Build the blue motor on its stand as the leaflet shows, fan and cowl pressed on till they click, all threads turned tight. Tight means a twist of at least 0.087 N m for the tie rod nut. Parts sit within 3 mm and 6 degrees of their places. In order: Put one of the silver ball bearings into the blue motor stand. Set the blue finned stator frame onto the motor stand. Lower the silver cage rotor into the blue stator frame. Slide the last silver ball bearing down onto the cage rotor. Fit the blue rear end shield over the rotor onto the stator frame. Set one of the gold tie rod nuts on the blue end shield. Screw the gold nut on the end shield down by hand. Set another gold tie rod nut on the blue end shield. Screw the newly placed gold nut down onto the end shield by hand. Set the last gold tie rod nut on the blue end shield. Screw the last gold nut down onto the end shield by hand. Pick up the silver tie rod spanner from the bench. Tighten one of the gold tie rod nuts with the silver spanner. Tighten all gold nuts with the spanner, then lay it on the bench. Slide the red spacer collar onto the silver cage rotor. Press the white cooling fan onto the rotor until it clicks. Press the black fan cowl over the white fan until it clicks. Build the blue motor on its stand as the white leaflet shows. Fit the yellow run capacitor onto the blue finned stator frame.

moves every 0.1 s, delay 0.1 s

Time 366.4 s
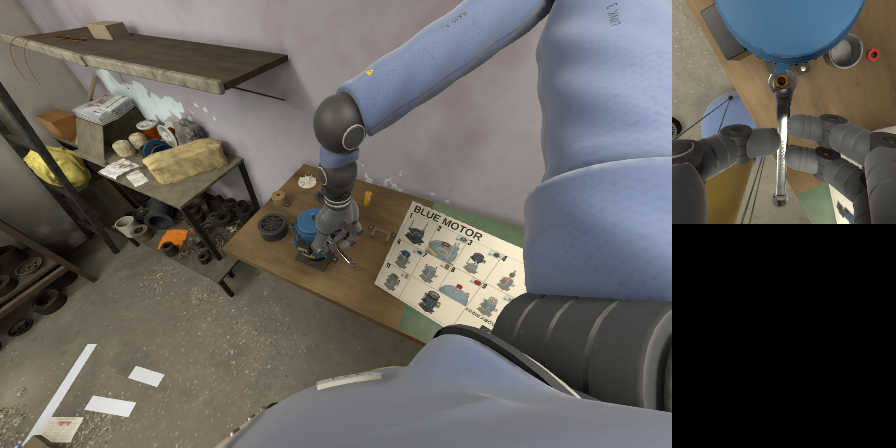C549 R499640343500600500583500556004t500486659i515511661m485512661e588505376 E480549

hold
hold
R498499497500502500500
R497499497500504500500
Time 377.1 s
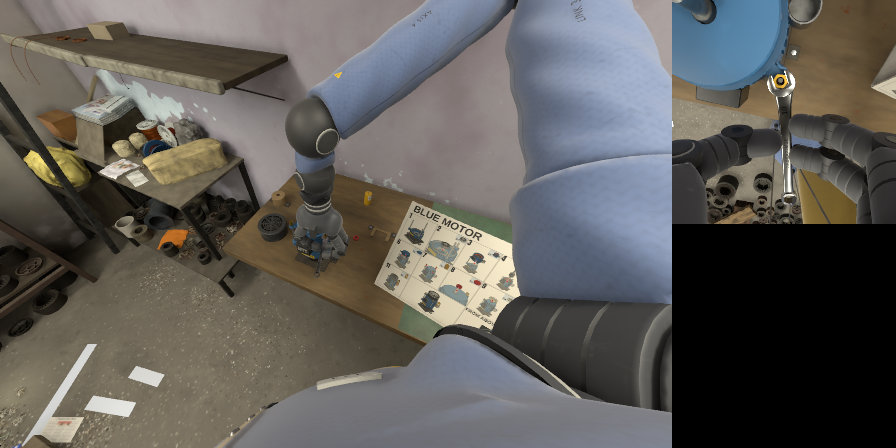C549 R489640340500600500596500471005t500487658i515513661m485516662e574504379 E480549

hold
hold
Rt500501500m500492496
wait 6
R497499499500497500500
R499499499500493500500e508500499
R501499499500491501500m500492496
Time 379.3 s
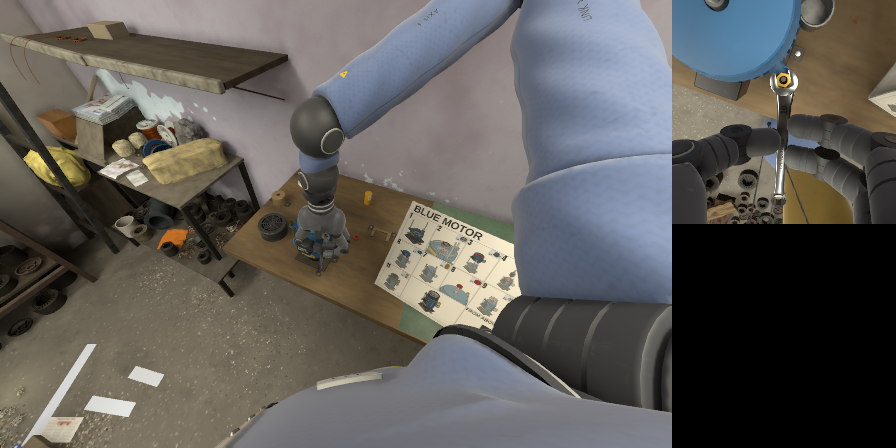C549 R490640339500600500599500485003t500486659i515512661m485511661e576504379 E480549

R499499498
R499498499
hold
hold
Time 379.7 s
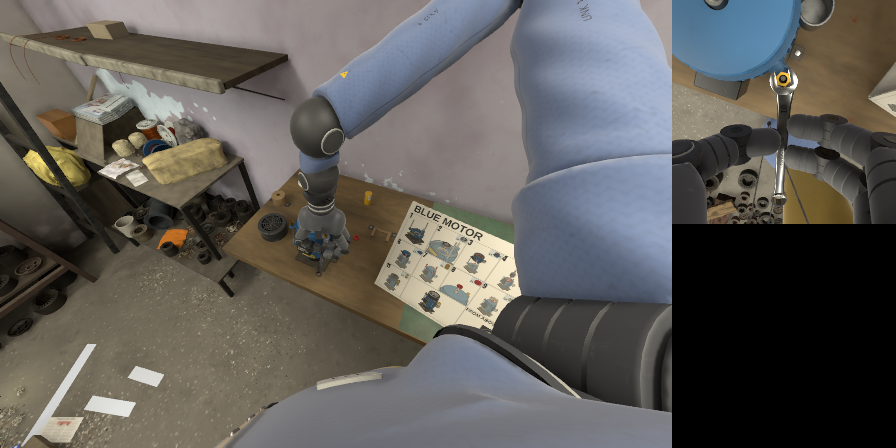C549 R490640339500600500599500485003t500486659i515512661m485511660e577504379 E480549

hold
hold
R499499498500499500500
R501499498500496500500
R501498497500495500500
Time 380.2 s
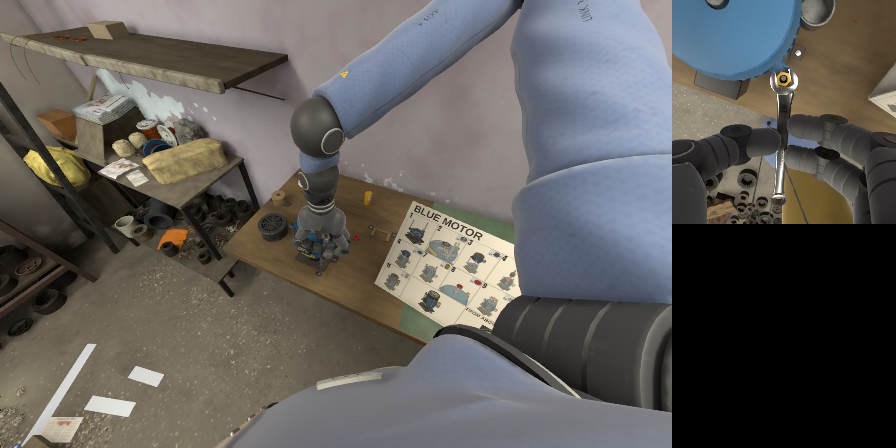C549 R491640339500600500599500487003t500486659i515512660m485511661e577504379 E480549

R501498495
R500499495
R500499495
R500499494
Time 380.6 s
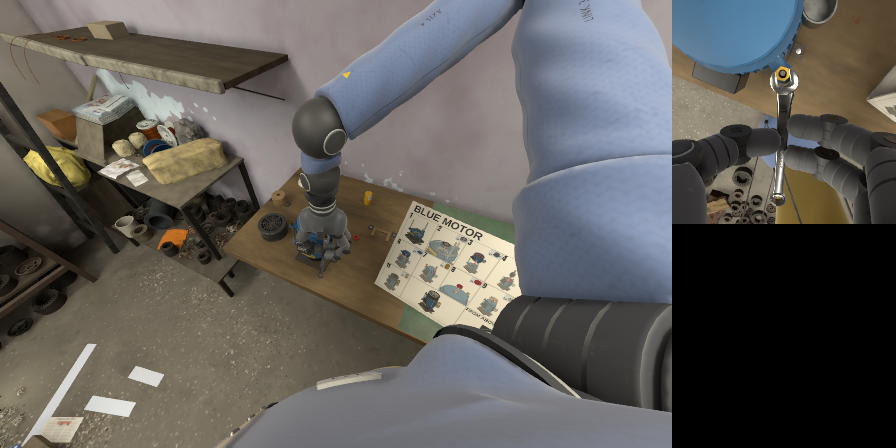C549 R491640338500600500599500489003t500486659i515512660m485511660e577504379 E480549

R500499493
R500499493
R500499493
R501499495
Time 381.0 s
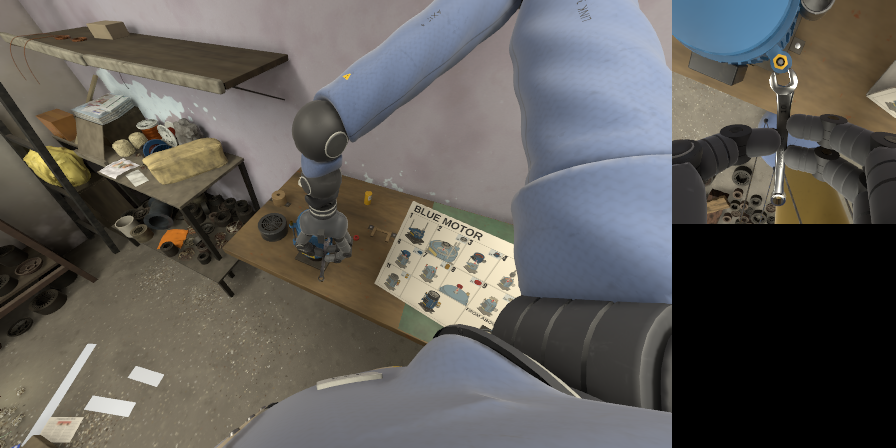C549 R491640336500600500599500490003t500485659i515511660m485511660e576504379 E480549

R500498497
hold
hold
hold
R499490498500502500500
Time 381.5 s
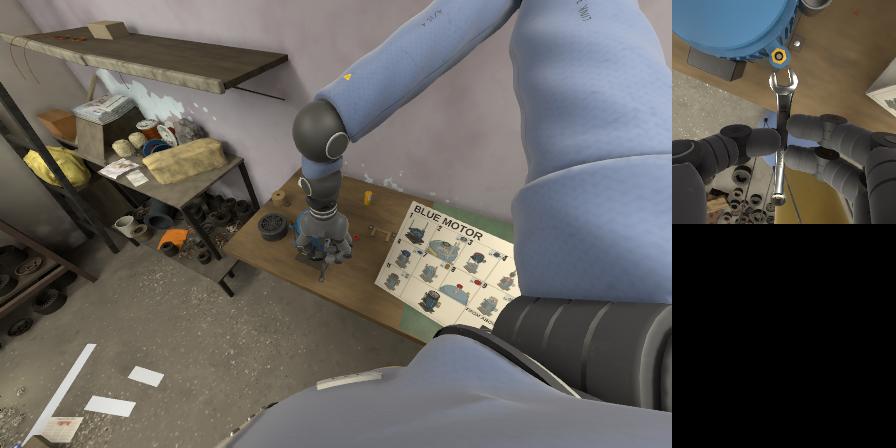C549 R492640335500600500599500490003t500485659i515511660m485511660e576504379 E480549

R499481498501506500500
R499476501501514500500e511483490
R499476504500521500500e514484489
R499480511499525500500e517491490
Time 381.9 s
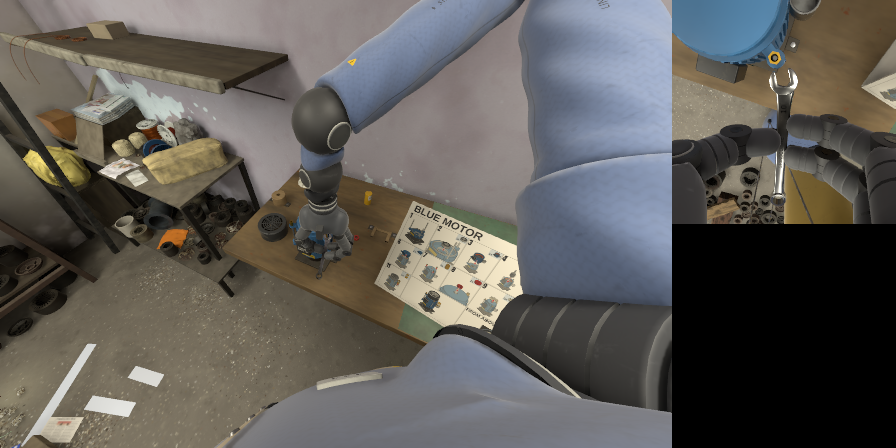C549 R491632336499600501597501474003t500485659i515511660m485511660e579497375 E480549

R499485518499528500500e518496492
R498487524500529500500
R498489526500528500500
R498490526500528500500
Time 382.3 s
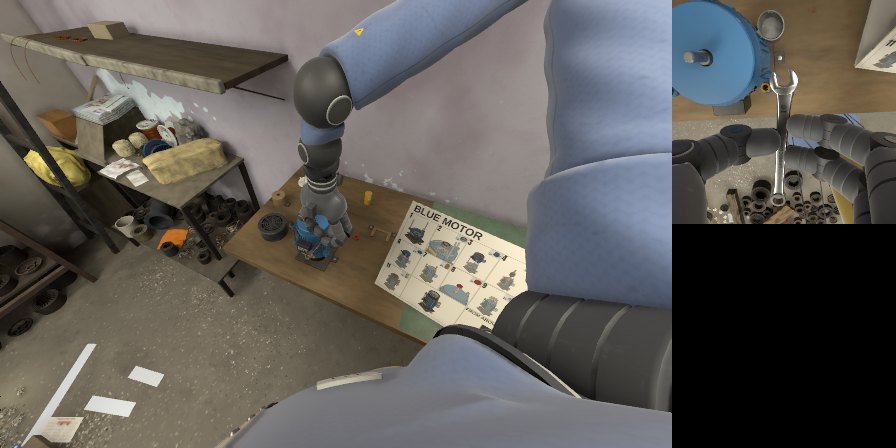C549 R491626345500600500578500437003t500485659i515511660m485511660e586495372 E480549

R499490526500528500500e513501496
R498490527501528500500
R498490527501529499500
R498491527500529499500
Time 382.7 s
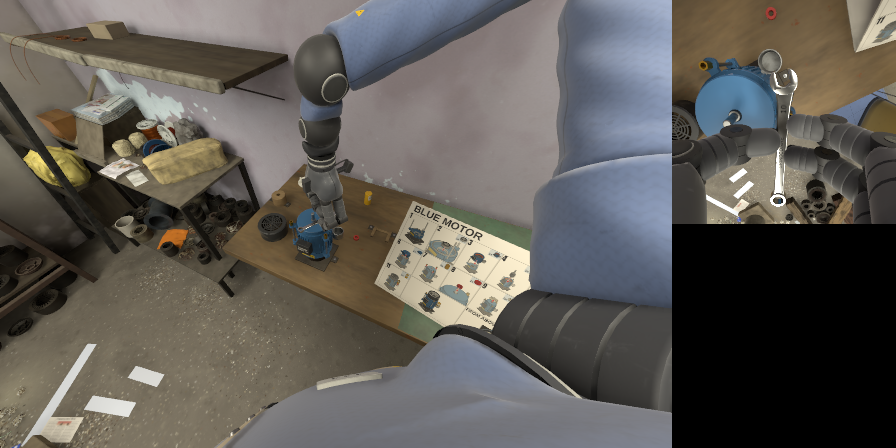C549 R491622357500600500544500410003t500485659i515511660m485511660e590495371 E480549

R498491528501528500500e508503499
R499491527501528500500e508501498
R499490527501528500500e506502499
R498490527501528500500e505503500
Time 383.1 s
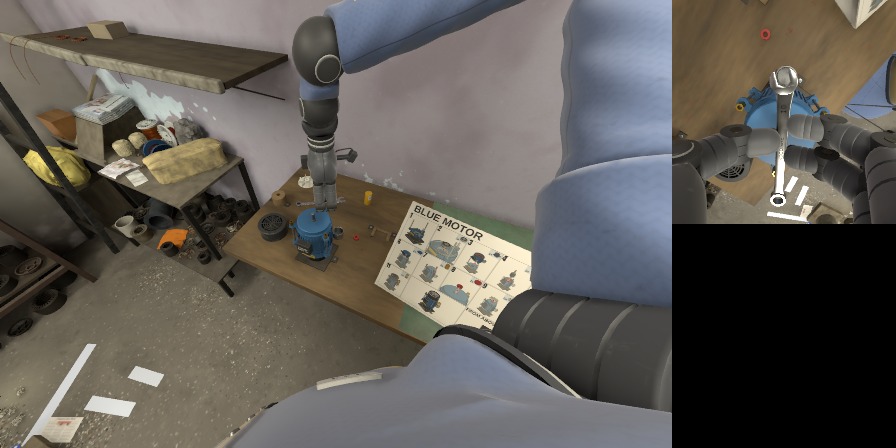C549 R491619370500600500501500400003t500485659i515511660m485511660e592496370 E480549

R498491527501528500500e503503501
R498491527500528500500e503503501
R498491527500529500500
R498493525501529500500
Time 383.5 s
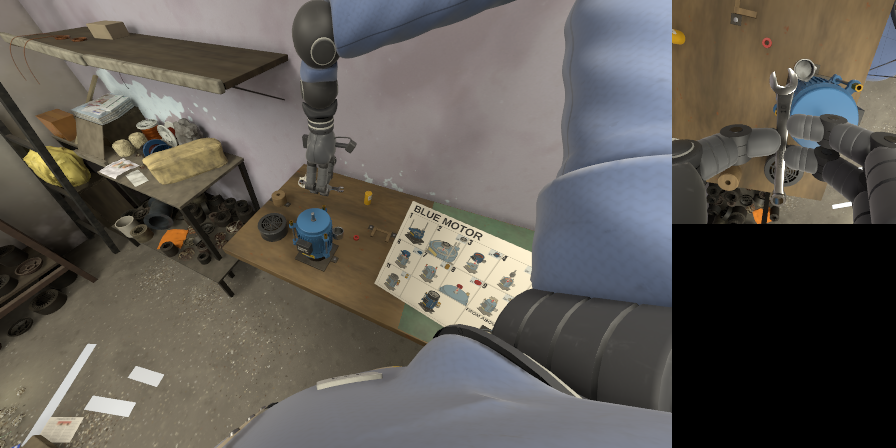C549 R490615383500600500459500409003t500485659i515511660m485511660e593497371 E480549

R499495523501528500500
R499498521501528500500e499506503
R499502518501528500500e498507504
R499507515501528500500e499511506
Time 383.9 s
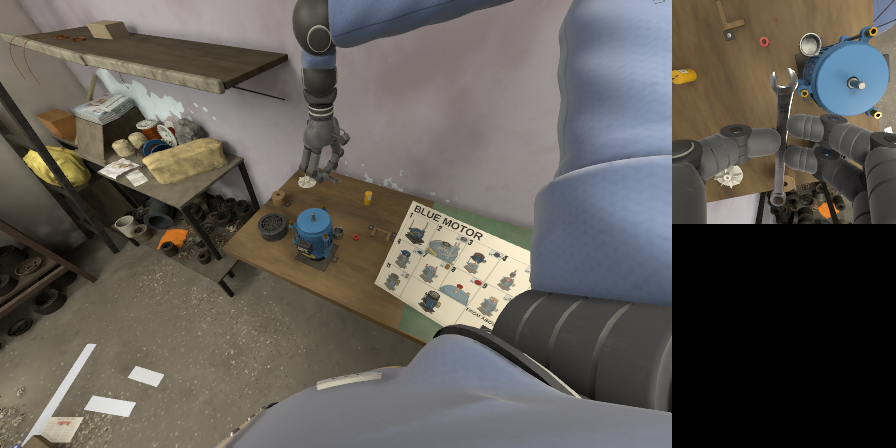C549 R490614393500600500424500435003t500485659i515511660m485511660e592499372 E480549

R499511512500528500500e500514507
R499517507500528500500e500517508
R499521504501528500500e501518508
R500525501501528500500e501522509
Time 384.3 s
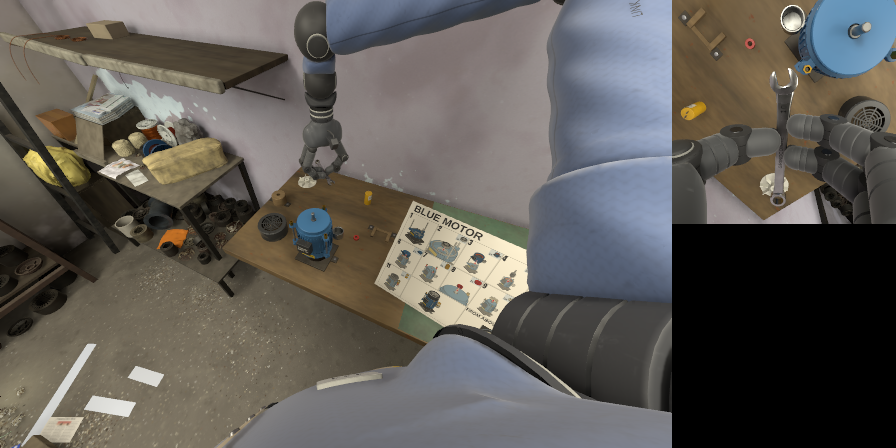C549 R490621398500600500404500473003t500485659i515511660m485511660e591505375 E480549

R500527499501528500500e502523509
R500528498500526501500e501522508
R500526499500522501500
R500521499501514500500
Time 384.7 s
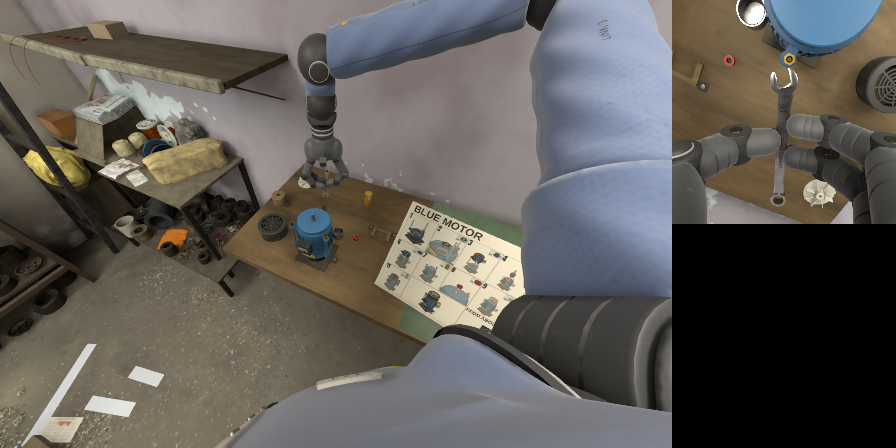C549 R490634399500600500401500514003t500485659i515511660m485511660e591514379 E480549

R500515498501506500500
R499508498500502500500
hold
hold
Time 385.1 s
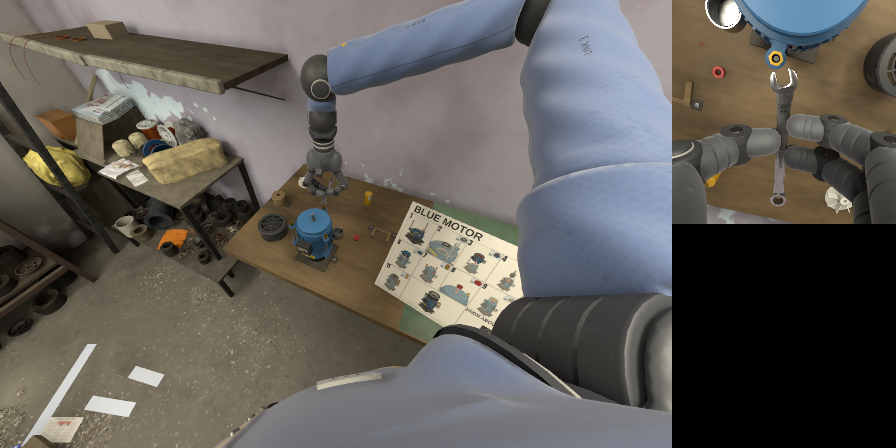C549 R490640399500600500403500523003t500485659i515511660m485511660e590517380 E480549

hold
hold
R500499498501499500500
R500499497501497501500
R500499496
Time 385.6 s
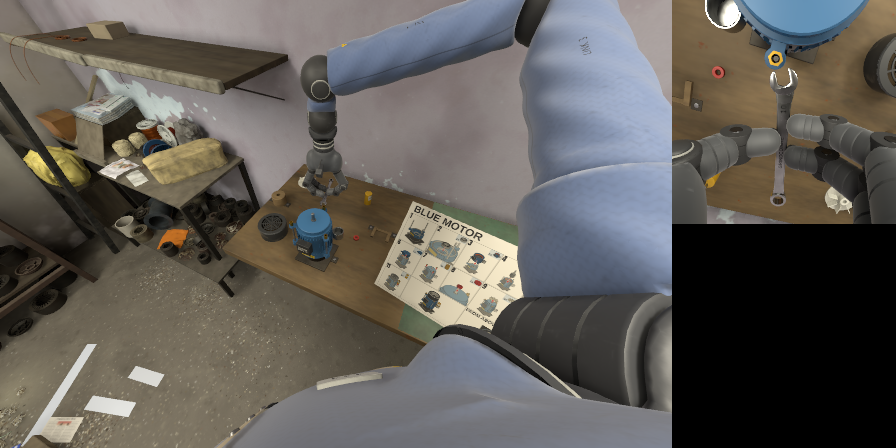C549 R491640398500600501402500522003t500485659i515511660m485511660e591517380 E480549

R500499496
hold
R499498497
hold
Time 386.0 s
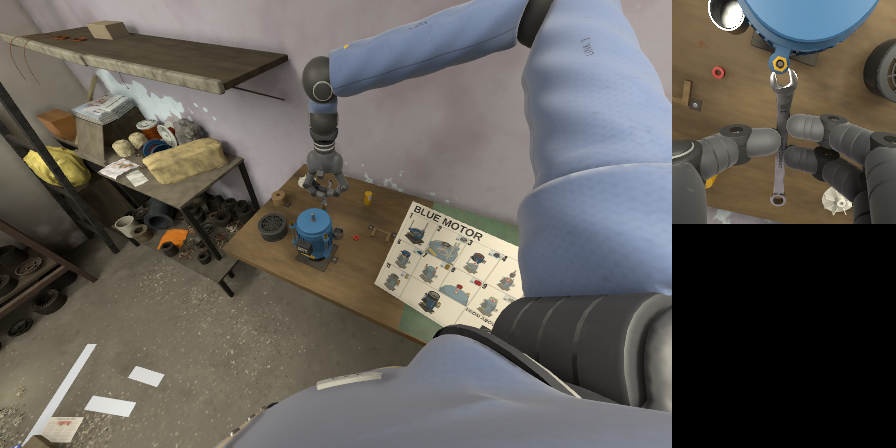C549 R491640398499600501402499521003t500485659i515511660m485511660e591518380 E480549

R500498497
hold
R500499497
R500499496
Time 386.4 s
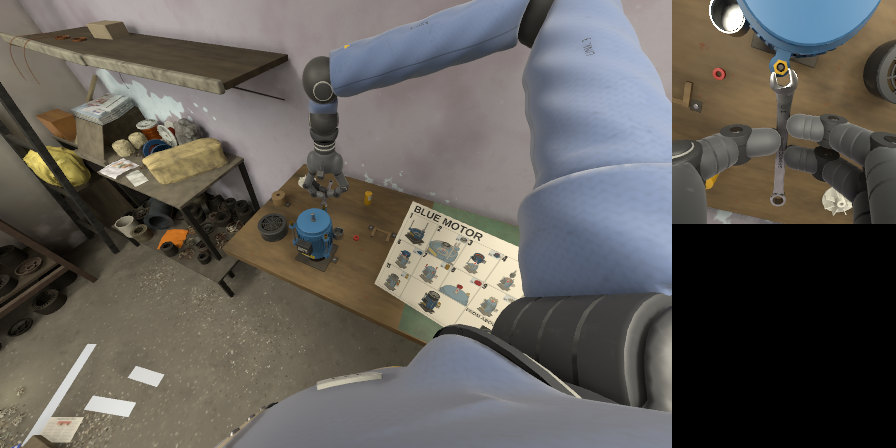C549 R491640397499600501402499521003t500485659i515511660m485511660e592518380 E480549

R500499494
R500498494
R500498494
R500498495
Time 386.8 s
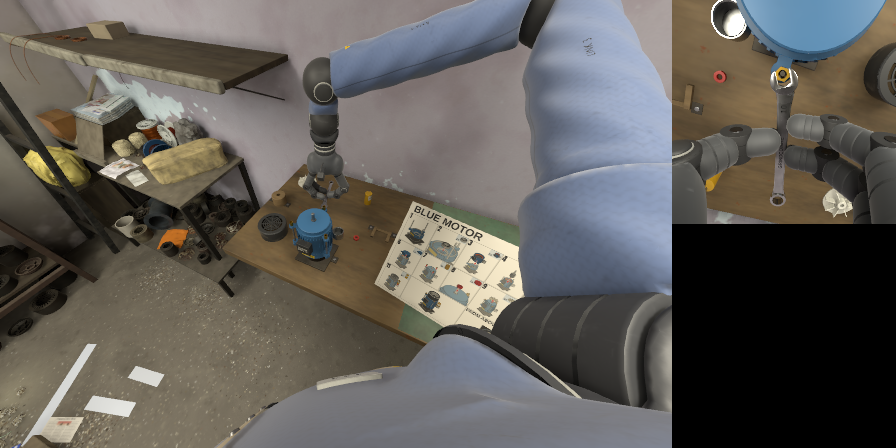C549 R491640395499600501402499521003t500486659i515512660m485511660e592518379 E480549

hold
hold
hold
hold
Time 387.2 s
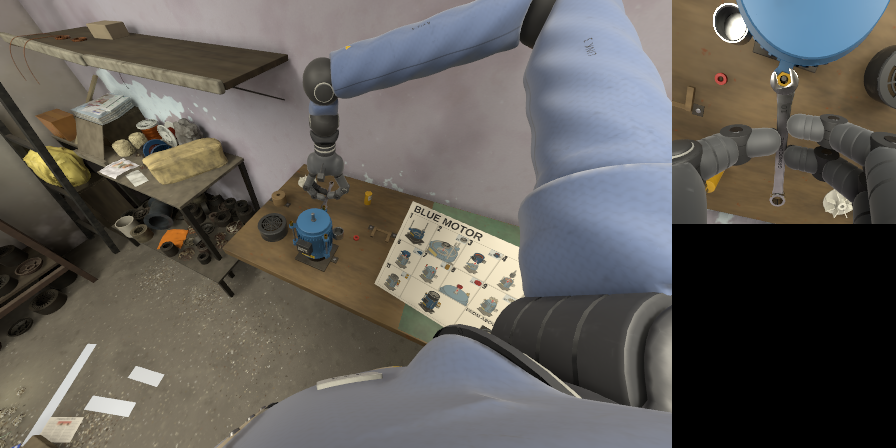C549 R491640395499600501402499521003t500486659i515512660m485511660e592518379 E480549

hold
hold
hold
hold
